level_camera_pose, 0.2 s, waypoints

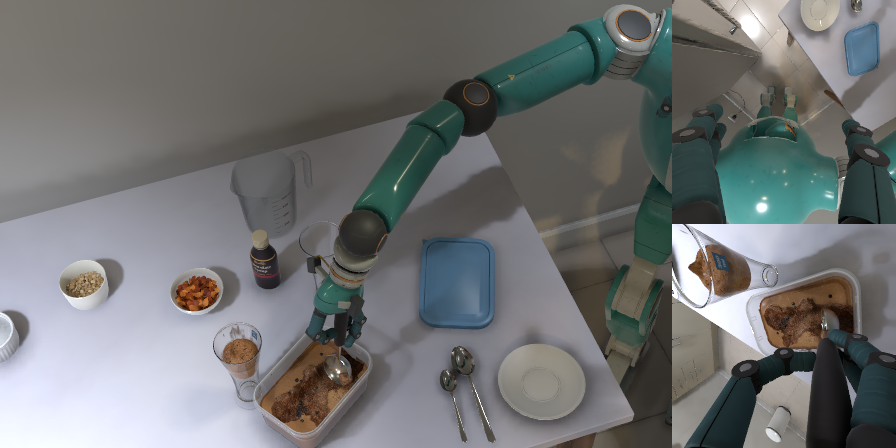R -118 1519 918, -34 89 -29, 69 45 56, 19, tips 0 21 119, 12 56 146, -12 58 146. L 488 1213 1090, 0 100 1, -88 0 47, 126, tips 0 75 145, 12 -74 147, -12 -74 147. Camera 2443, -5 79 61, 100 6 0
R470880479466589471569545556019t500500500i500500500m500500500 L622803523500600501412500547126t500500500i500500500m500500500

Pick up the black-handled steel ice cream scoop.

R470885479466589471569545557003t500512482i500492501m499488502 L621803522501600501412500547126
